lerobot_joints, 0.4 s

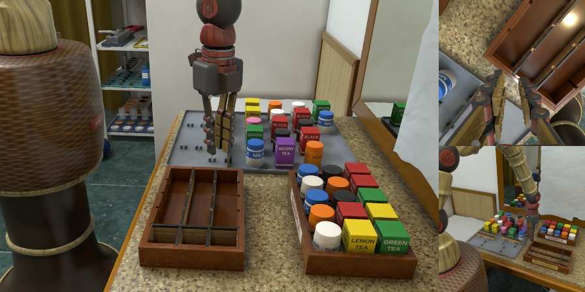R joints 18 23 35 92 0 29 25, 553 -164 106, 0 0 -100, -68 -74 0, 18. Torso joints 266. Base. Camera 658 -889 459, -12 89 -44, 99 15 2
{"j1.pos": 17.6, "j2.pos": 23.3, "j3.pos": 35.2, "j4.pos": 91.7, "j5.pos": 0.4, "j6.pos": 29.4, "j7.pos": 24.7, "grip.pos": 14, "t1.pos": 266.3, "forward.pos": 0.0, "left.pos": 0.0, "turn_left.pos": 0.0}

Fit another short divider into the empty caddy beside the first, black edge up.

{"j1.pos": 10.0, "j2.pos": 21.8, "j3.pos": 35.9, "j4.pos": 93.6, "j5.pos": 0.8, "j6.pos": 28.5, "j7.pos": 49.4, "grip.pos": 14, "t1.pos": 266.3, "forward.pos": -0.1, "left.pos": 0.1, "turn_left.pos": 0.0}
